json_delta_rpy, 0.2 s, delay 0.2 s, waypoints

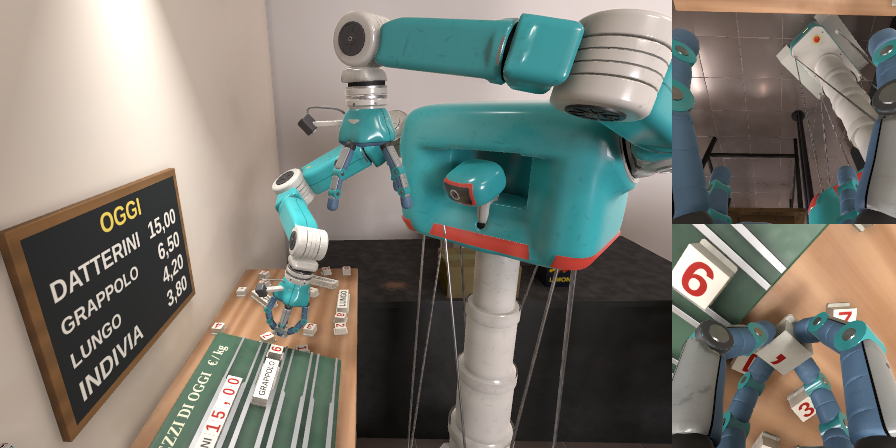R 426 -289 79, 26 -21 -94, -73 -68 -4, 22, tips 0 -17 123, 18 0 123, 0 18 123, -18 0 123. L 419 -25 431, 0 0 -100, 0 -100 0, 126, tips 0 73 123, 73 0 123, 0 -73 123, -73 0 123. Base. Camera 846 372 573, -64 -71 -31, -73 68 -4

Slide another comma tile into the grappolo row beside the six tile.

{"right": {"position": {"x": 6.8, "y": 7.3, "z": -2.0}, "rotation": {"roll": -0.2, "pitch": 0.1, "yaw": 1.3}, "grip": 0.05, "thumb": {"thumb_x": 0.0, "thumb_y": 8.9, "thumb_z": -4.0}, "index": {"index_x": -12.9, "index_y": 1.0, "index_z": -6.0}, "middle": {"middle_x": 0.0, "middle_y": -12.0, "middle_z": -5.1}, "ring": {"ring_x": 13.0, "ring_y": 1.0, "ring_z": -6.0}}, "left": {"position": {"x": -0.2, "y": 0.7, "z": 0.3}, "rotation": {"roll": 0.1, "pitch": -0.1, "yaw": -0.1}}, "base": {"forward": 0.1, "left": -0.1, "turn_left": 0.0}}
